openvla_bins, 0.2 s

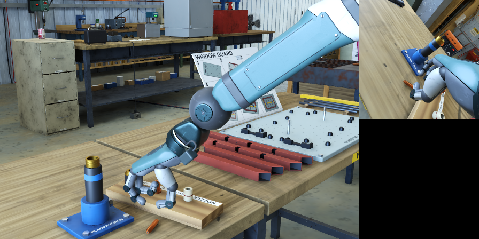R -56 172 810, 0 97 26, -92 -10 38, 12, tips 17 27 106, 18 64 108, 6 43 74. Camera 420, 0 -97 -25

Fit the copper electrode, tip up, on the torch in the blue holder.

128 136 131 129 125 125 32 128 128 129 128 130 128 128 129 129
